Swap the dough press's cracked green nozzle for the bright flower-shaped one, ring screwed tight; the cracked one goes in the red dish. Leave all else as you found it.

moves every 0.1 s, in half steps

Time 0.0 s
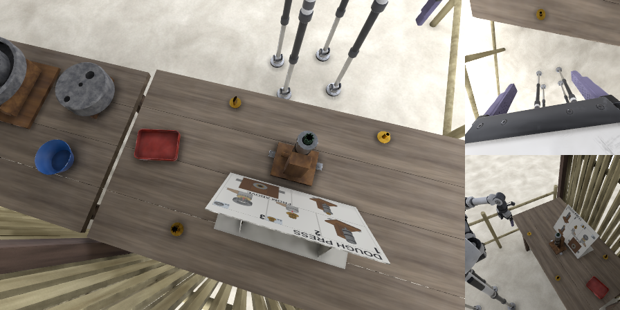C573 R621640374500600500401500489110e688608430

hold
hold
B500497500
B500494500
B501492500
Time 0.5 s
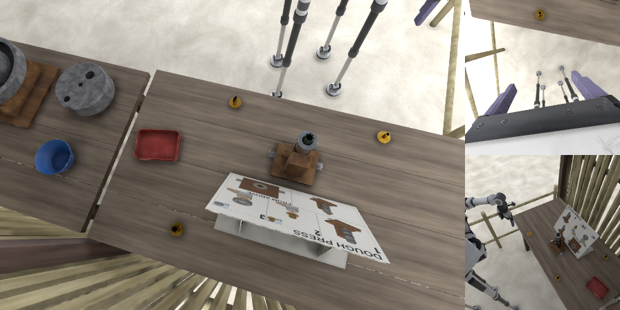C573 R619640374500600500401500489110e686608430

B501490500
B501487500
B501484500
B502482500
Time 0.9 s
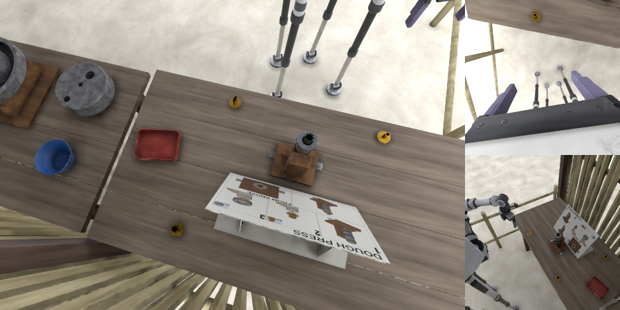C573 R614640373500600500401500489110e681608429

B502479500
B502477500
B502475500
B502473500
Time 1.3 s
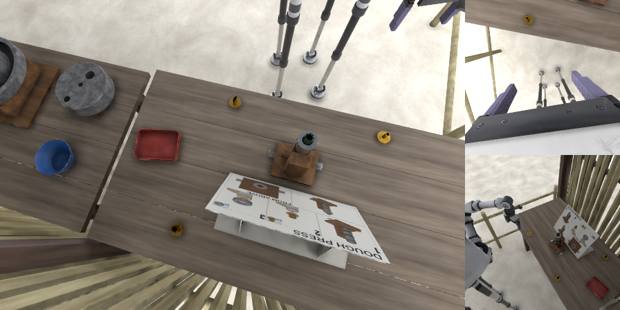C573 R604640371500600500401500489110e671608427

B503471500
B503469499
B503466499
B503465500
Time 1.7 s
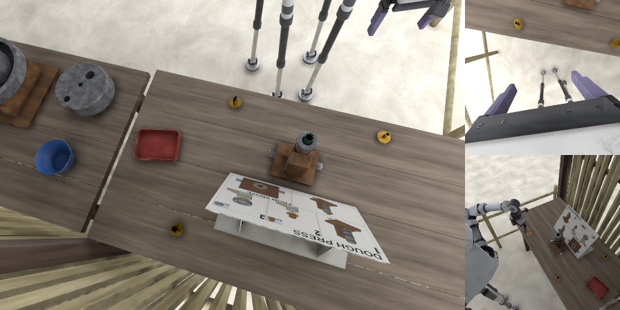C573 R590640368500600500401500489110e658608424

B503463500
B503462500
B503460500
B503459500
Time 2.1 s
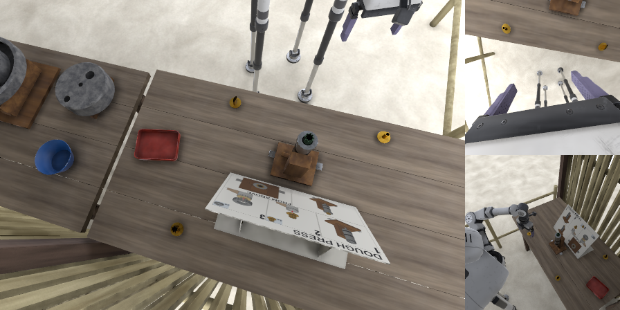C573 R573640365500600500401500489110e642608421

B504458500
B504457500
B504456499
B504455499
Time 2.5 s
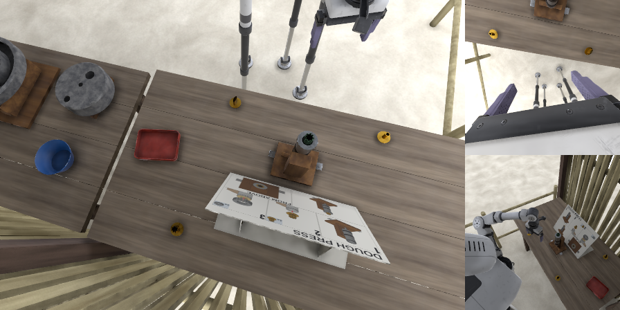C573 R554640361500600500401500489110e623608417

B504455500
B504454500
B504454500
B504454500
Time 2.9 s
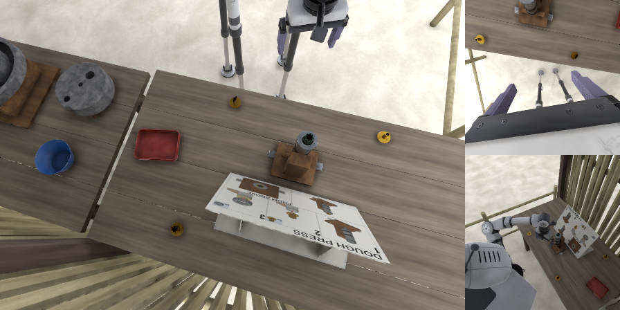C573 R535640357500600500401500489110e604608413

B503454500
B503454499
B504455499
B504455500
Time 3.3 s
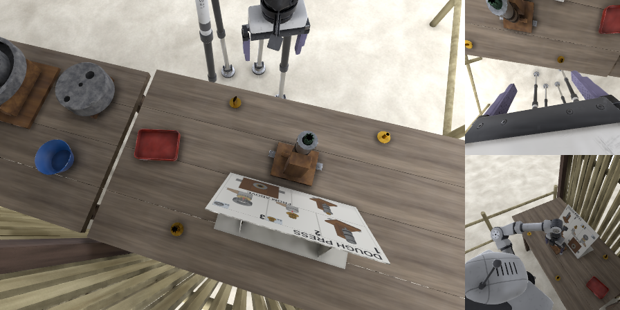C573 R515640353500600500401500490110e584608409

B504456500
B504456500
B504457500
B503458500
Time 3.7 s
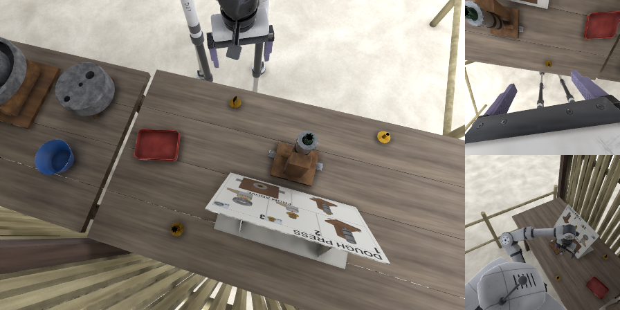C573 R496640349500600500401500489110e565608406

B503460500
B503461500
B504463500
B503464499
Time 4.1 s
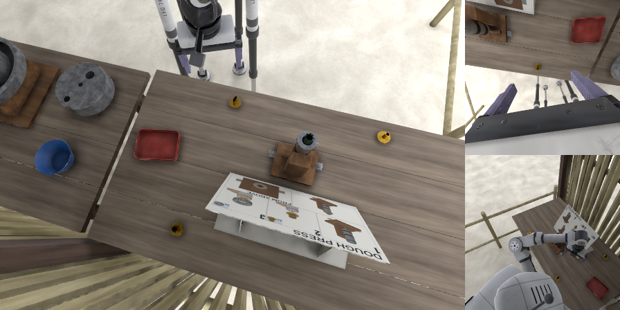C573 R480640346500600500401500490110e548608402

B503466499
B503468500
B503470500
B502471500
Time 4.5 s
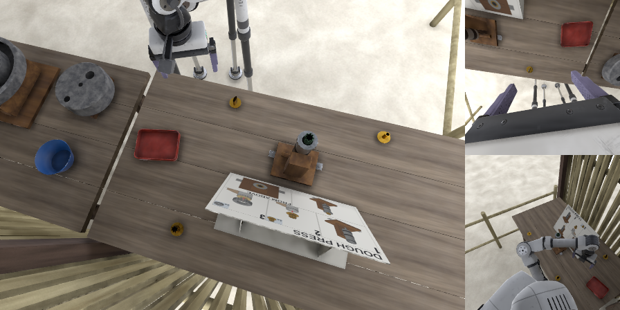C573 R466640343500600500401500490110e534608399

B502473500
B502476500
B502479500
B502481500
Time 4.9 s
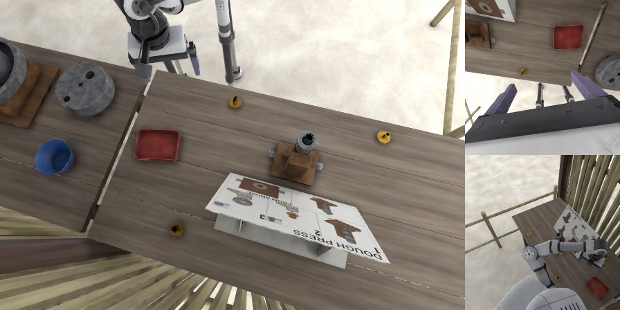C573 R456640341500600500401500490110e524608397

B501483500
B501485500
B501488500
B501491500
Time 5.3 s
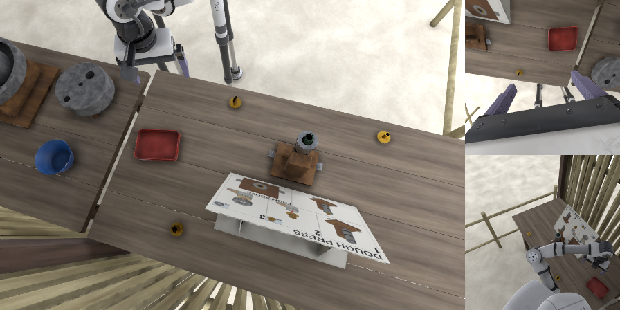C573 R450640340500600500401500490110e517608396

B501494500
B500496500
hold
hold
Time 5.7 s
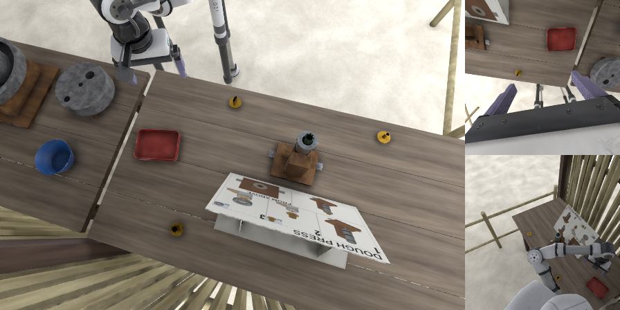C573 R449640340500600500401500490110e515608396

hold
hold
hold
R517502494500496500475
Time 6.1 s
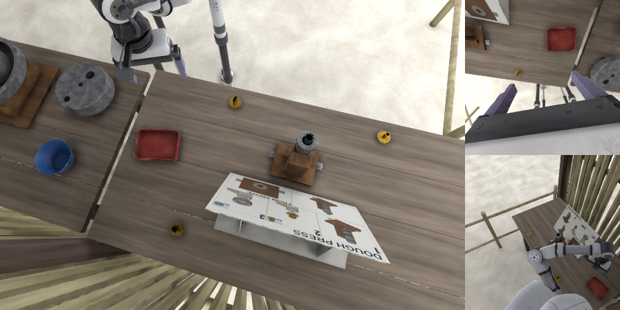C573 R449640340500600500401500489110e516608396

R537506488500490500500
R563512480500484500500
R583516474500480500500
R593518470500478500500e519522535
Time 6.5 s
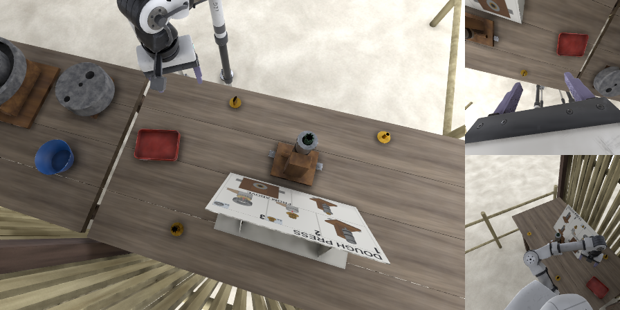C573 R464642336500600500403500477085e519613400

R596516467500476500500e515516534
R597516469500476500500
R597518469500476500500
R597518469499476499500
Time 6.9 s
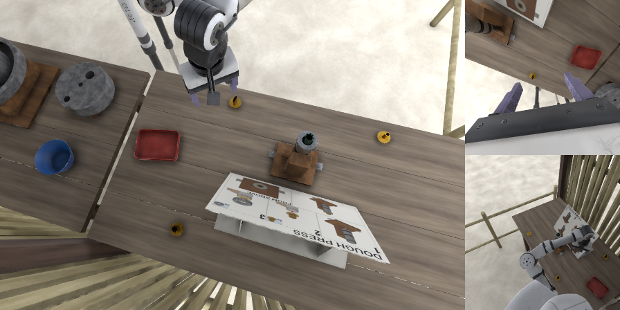C573 R485646329499600500408499460085e522617406

R596516467500476497500
R596516467500476497500
R596518467499476499500e503506503
R597518469500476500500
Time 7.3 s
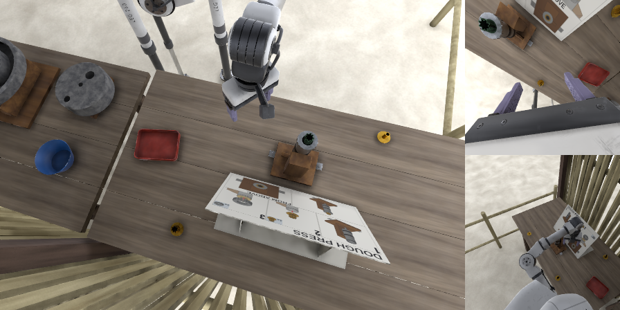C573 R506650323500600500417500444085e523620407

R596516467500476500500
R594518466499476499500
R596518467499476499500
R594516469499476499500
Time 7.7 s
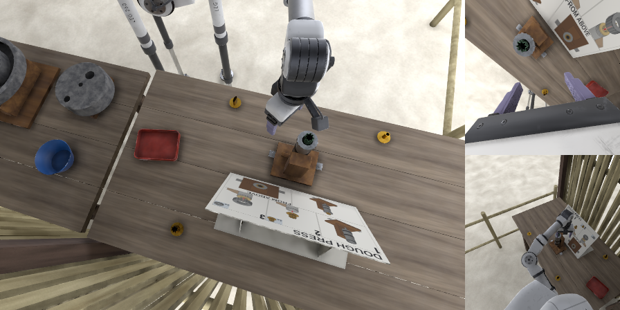C573 R527654317499600500429500430085e523622404

R589516469500476497500
R569512475500482497500
R548508482499488499500
R524504490
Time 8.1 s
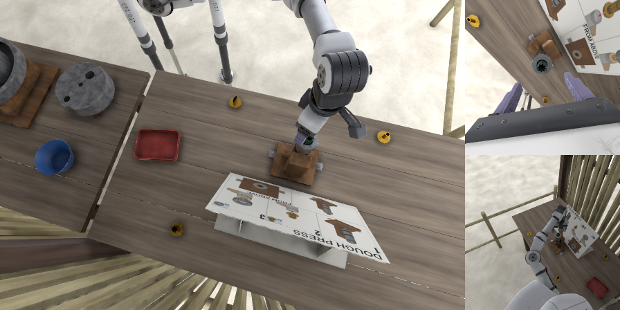C573 R541656312499600500438500422085e522623397

hold
hold
hold
R501514499500508500481
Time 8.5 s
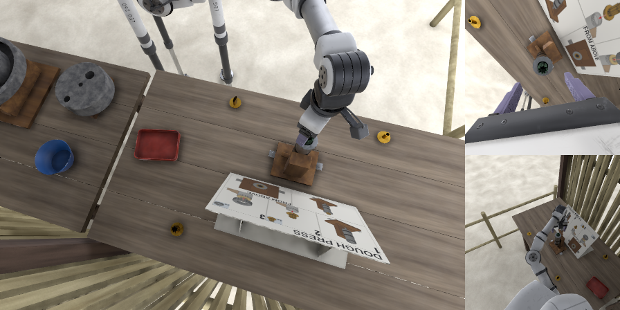C573 R541656312500600500437500422085e522623397

R503530494500516500500
R504546493500524500500
R503554491500530500500
R503558494500532500500
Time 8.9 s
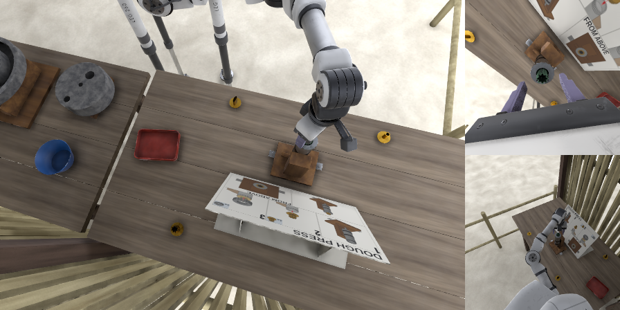C573 R542666311500600500423500436066e524628397

R503556494500530500500
R503548497500520500500
R500536500500510500500
R499518501499504499500
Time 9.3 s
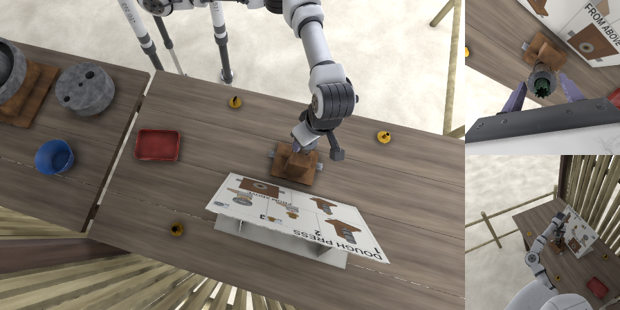C573 R542676310500600500416500446066e525634397

hold
R500500500
R501500499500500500460
R500500500500500500460
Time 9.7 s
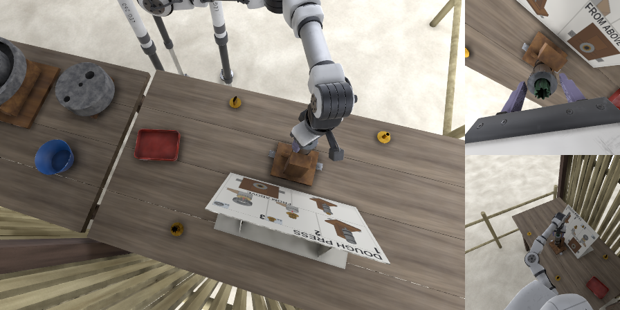C573 R542676310501600500416500446066e525634398

R500500500500500500460
hold
R500500500500500500460
R500500500500500500490
R500500500500500500490
R500500500500500500490
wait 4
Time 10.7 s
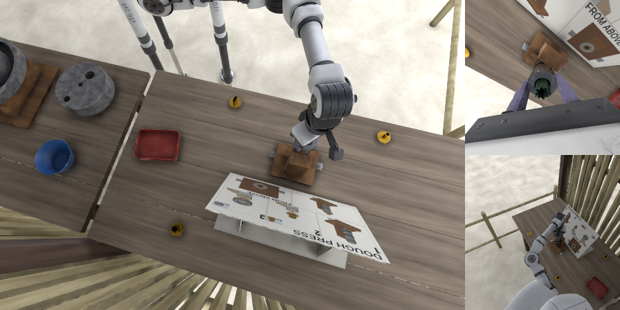C573 R542676310501600500416500446053e525634398

R500500500500454500500
R500500500500408500500
R500500500500388500500
R500500500500386500500
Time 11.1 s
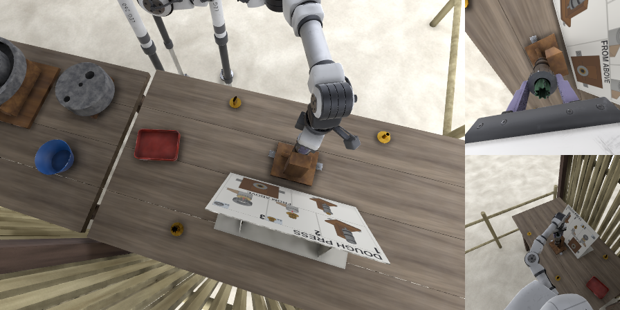C573 R542676310501600500465500406053e525633398

R500500500501388501500
R500500500501388501500
R500500500500388500500
R500500500501388499500
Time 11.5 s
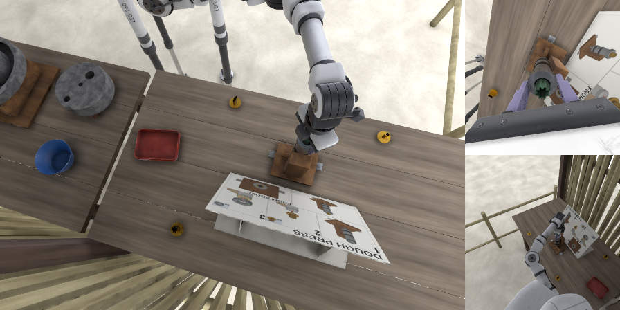C573 R542676310500600500546500411053e525631398

R500500500503388500500
R500500500500388500500
R499500501501388501500
R499500501501388501500
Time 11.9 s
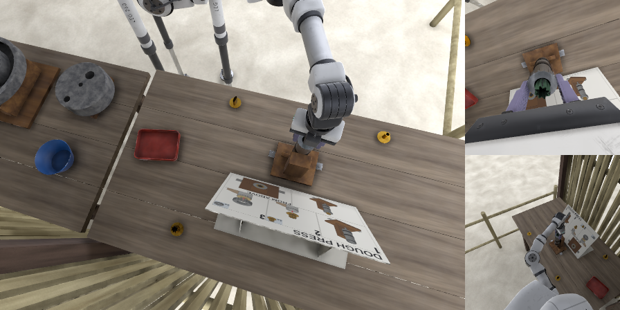C573 R542676310500600499597499475053e524628399

R499500501501388501500
R499500501501388501500
R499500501501388501500
R499500501501388501500
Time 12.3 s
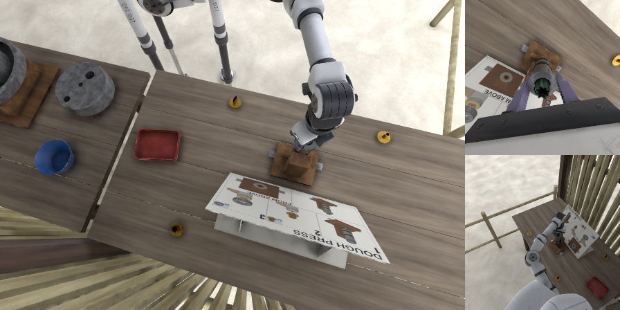C573 R542676310501600499583500555053e523625399

R499500501501390501500
R499500501501390501500
R499500501501388501500
R499500501501388501500
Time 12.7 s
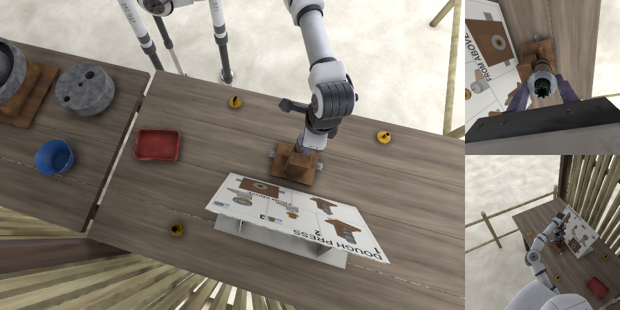C573 R542675310501600500515500599053e522622399

R497500500501388501500
R497500500501388501500
R497500500501388501500
R497500500501388501500e500502500
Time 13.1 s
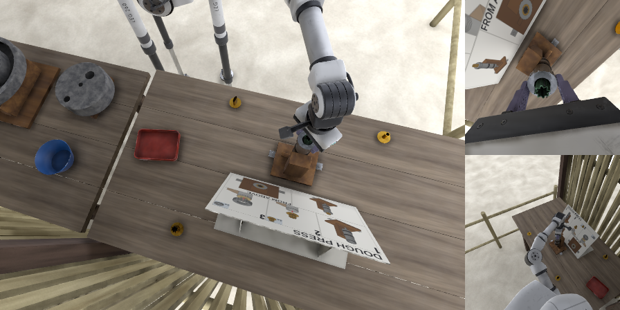C573 R542675310500600499437501577053e521618399

R497500500501388501500
R497500500501396501500e499498499
R497500500501434501500
hold
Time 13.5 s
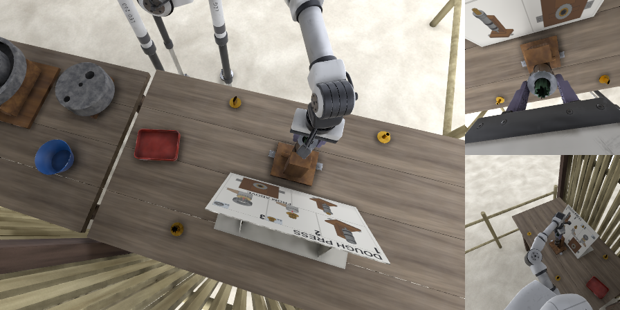C573 R542675310501600499404501527053e521618399

hold
hold
R499502499501500501512
hold
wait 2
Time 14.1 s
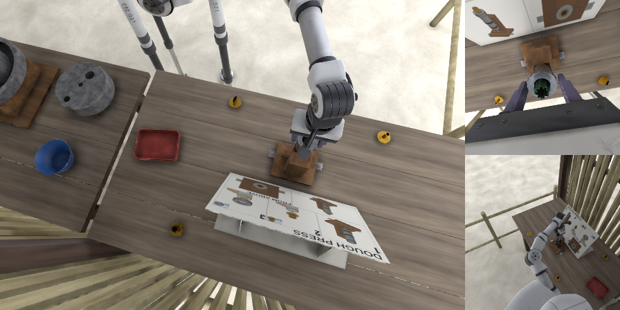C573 R542675310500600500404500527065e521618398

hold
hold
R501498501500526500500
R500500500500570500500
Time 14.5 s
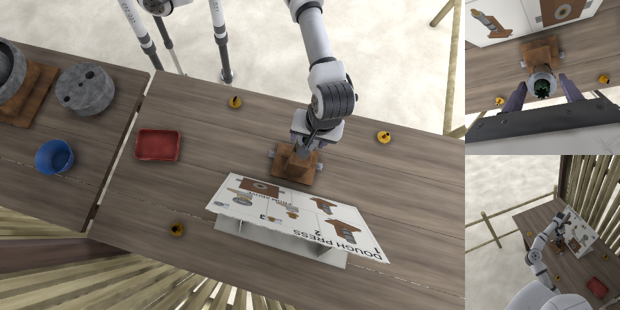C573 R542675310500600500406500534065e521618398

R500500500500600500500
R500500500500610500500
R501500501500610500500
R500500500499610501500
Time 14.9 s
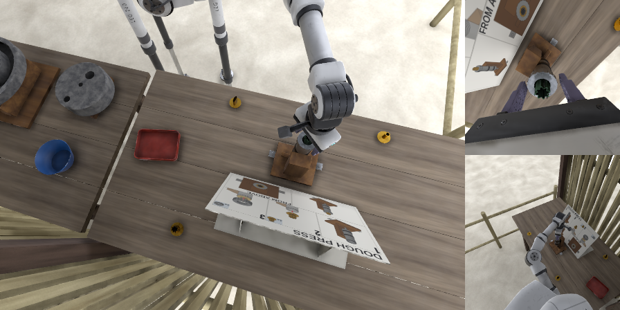C573 R542675310500600500457500590065e522622398

R500500500499610501500
R501500499500610500500
R501500499499610499500
R499500499499612501500
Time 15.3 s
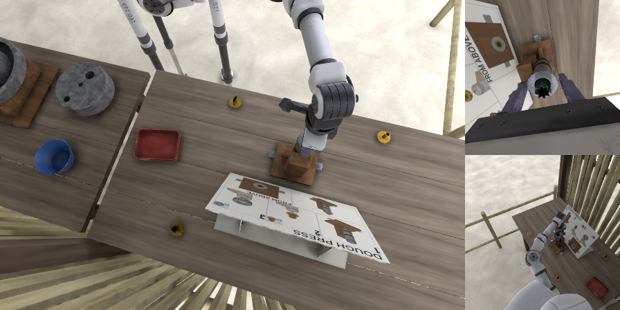C573 R542675310500600500538500593065e523625398

R500500500500612500500
R500500500500610500500
R500500500500610500500
R500500500499610501500
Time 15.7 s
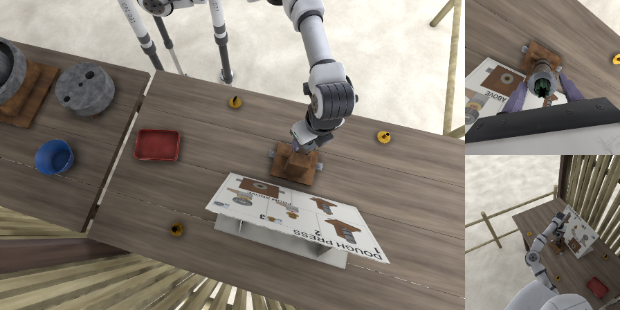C573 R542675310500600500594499535065e524628398

R500500500499610501500
R500500500500610500500
R500500500500612500500
R500500500500612500500
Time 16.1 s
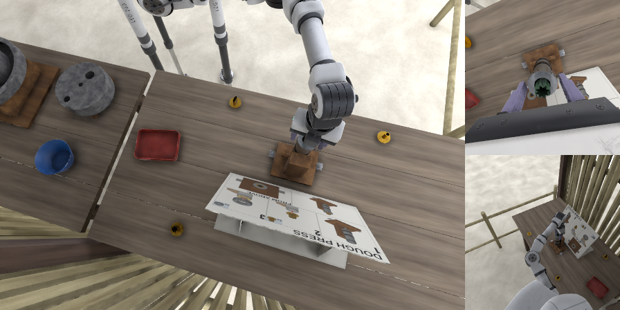C573 R542675310500600500589500454065e524630398

R501500499500610500500
R500500500500610500500
R500500500499610501500
R500500500499610501500
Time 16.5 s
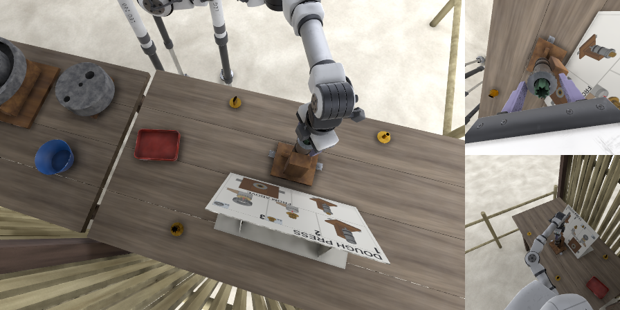C573 R542675310500600500526500403065e525632398

R500500500500610500500
R500500500500612500500
R500500500500586500500
R500500500500542500500
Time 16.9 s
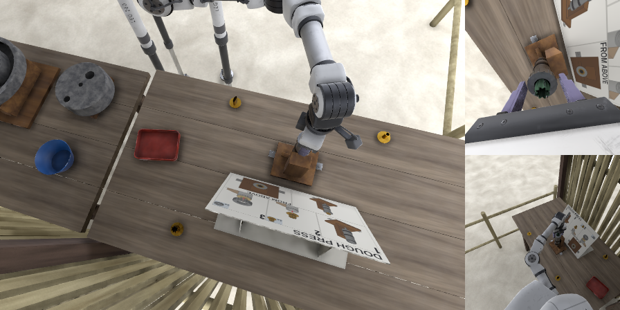C573 R542675310500600500452500412065e525634398

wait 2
R500500500500498500460
R500500500500500500460
R500500500500500500460
hold
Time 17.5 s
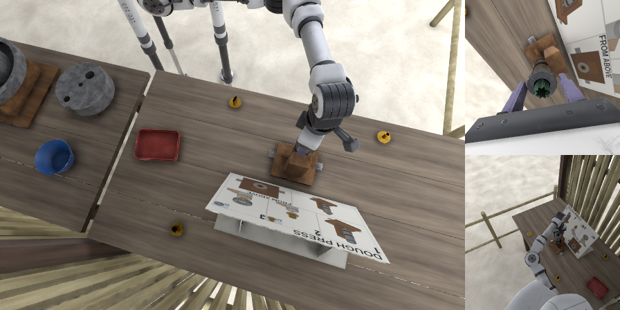C573 R542675310500600500448500415065e525634397

hold
R501500499500500500460
R501500499500500500490
R501500499500500500490
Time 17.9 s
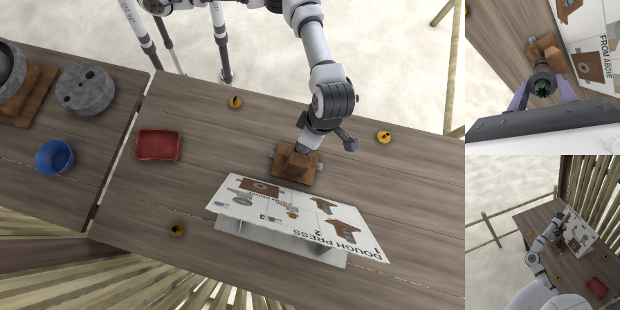C573 R542675310500600500448500414052e525634397

R501500499500476500490
R500500497500430500500
R500500497500398500500
R501500499500388500500
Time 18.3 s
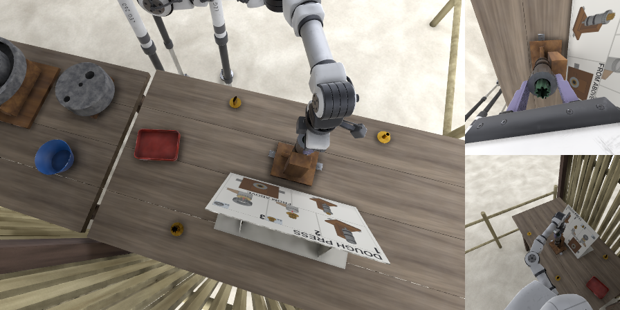C573 R542675310500600500500500400052e525633398

R501500499501388499500
R500500497501388499500
R500500497501386499500
R500500497501386499500
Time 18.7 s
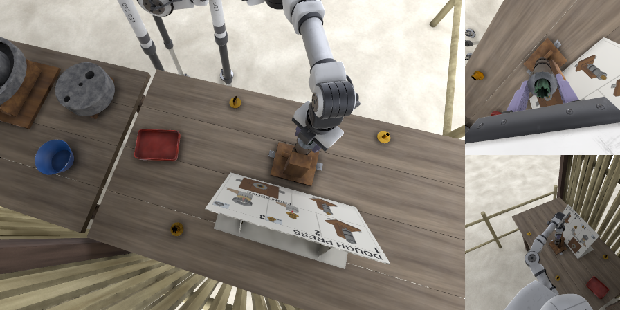C573 R542675310500600500574500433052e525631398

R500500497501386499500e499498496
R500500497501388501500
R500500497501388501500
R500500497501386501500
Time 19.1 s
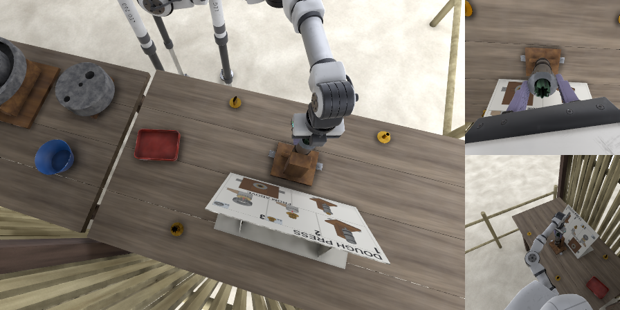C573 R542675310500600500600500510052e524630398

R500500497500386500500
R500500497500386500500
R500500497500388500500
R500500497500388500500
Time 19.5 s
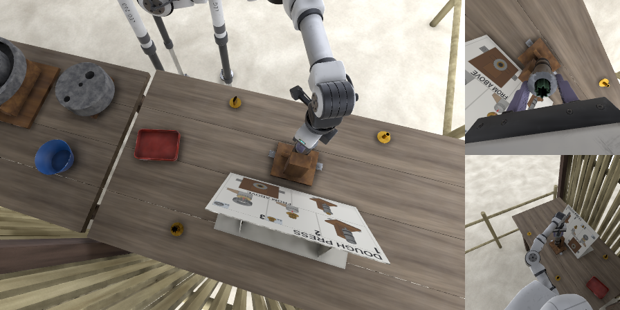C573 R542675310500600500560500580052e524627398

R501500499501386501500
R501500499501386501500
R501500499500386500500
R501500499501386499500
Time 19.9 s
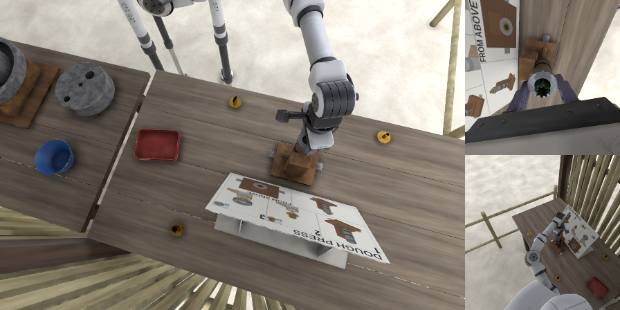C573 R542675310500600500480500598052e523624399

R501500499503388500500
R501500499503388500500
R501500499503388500500
R501500499503388500500
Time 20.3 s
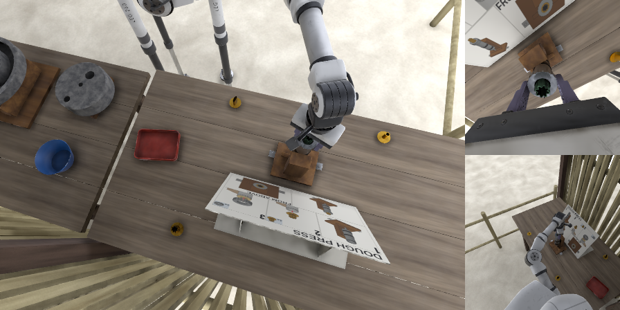C573 R542675310500600499414501551052e521620399

R501500499503412500500
R501500499501456501500
hold
hold
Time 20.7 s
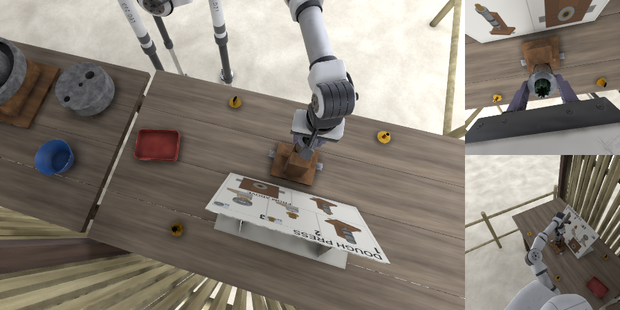C573 R542675310501600500403501523052e521618398

R500500500501500501513
hold
hold
hold
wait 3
